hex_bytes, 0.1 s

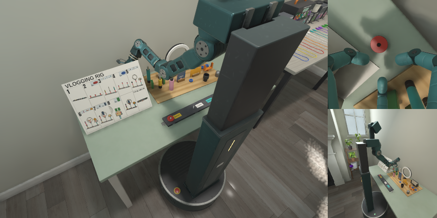R -218 779 941, -11 99 -3, 71 10 69, 48, tips 0 -32 137, 28 16 137, -28 16 137. Base. Camera 846, 0 76 65, 100 0 0

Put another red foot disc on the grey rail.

8277D188B8017DA76AACD800800800800800800800800800800800800
